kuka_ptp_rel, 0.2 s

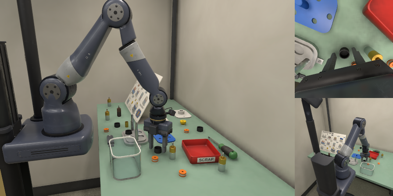R joints 15 47 102 0 31 -60, 440 -100 841, 0 0 -100, 70 -71 0, 52. Torso joints 540. Base. Camera 212 -859 1276, 23 94 -27, 97 -23 0

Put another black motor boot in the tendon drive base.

PTP_REL {A1 -0.05, A2 0.08, A3 -0.20, A4 -0.04, A5 0.24, A6 0.09}
GRIP(11.9)
